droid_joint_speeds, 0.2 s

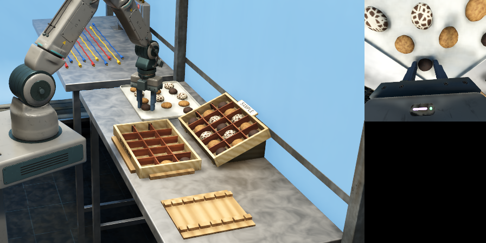R joints 2 34 8 112 -8 34 -14, 529 34 878, 1 0 -100, 42 -91 0, 43. Torso joints 523. Base. Camera -678 -1529 1706, 61 68 -41, 76 -65 4

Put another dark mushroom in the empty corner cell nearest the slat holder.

[0.00, 0.00, 0.00, 0.01, 0.00, -0.01, 0.00, 0.64, 0.000, 0.000, 0.000, 0.00]
